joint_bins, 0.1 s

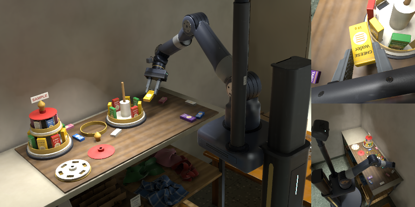R joints 2 60 59 37 87 44, 569 116 136, -32 61 -73, 85 52 6, 35. Torso joints 588. Base. Camera -924 1080 890, 76 -50 -42, -57 -82 -6

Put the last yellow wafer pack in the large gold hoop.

111 109 144 112 104 139 70 128 128 128 128
